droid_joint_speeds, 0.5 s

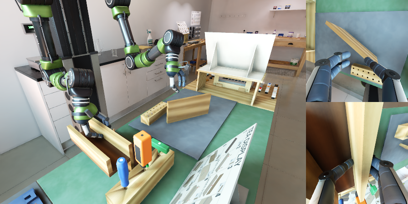R joints 7 -13 120 -18 -92 -91, 435 -244 115, 28 34 -90, 0 93 36, 12, tips 0 -15 145, 12 14 147, -12 14 147. L joints -10 15 107 19 -108 105, 564 156 218, 18 34 -92, 6 -94 -33, 33, tips 0 26 146, 12 -24 147, -12 -25 147. Torso joints 727. Base. Camera 932 -538 534, -55 70 -46, 79 61 -1

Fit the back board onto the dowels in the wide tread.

[0.00, 0.00, 0.00, 0.00, 0.00, 0.00, 1.00, 0.000, 0.000, 0.000, 0.000, 0.000, 0.000, 0.000, 0.000, 0.000, 0.23, 0.11, -0.22, 0.18, 0.18, 0.49, 0.74, 0.000, 0.000, 0.000, 0.000, 0.000, 0.000, 0.000, 0.000, 0.000, 0.000, 0.000, 0.000, 0.000]
